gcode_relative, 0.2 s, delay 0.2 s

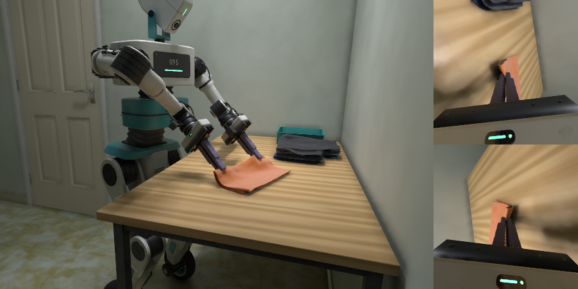R 462 -104 831, 74 -2 -67, -67 1 -74, 5. L 487 107 828, 74 -2 -67, 67 -1 74, 5. Base. Camera 997 -857 1120, -58 79 -22, 80 59 2

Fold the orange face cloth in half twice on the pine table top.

T1 G91 G1 X-2.3 Y-0.3 Z-7.6 A-0.1 B0.2 C0.0 S6.8
T2 G91 G1 X-2.2 Y-0.5 Z-6.5 A-0.1 B0.3 C0.0 S2.6
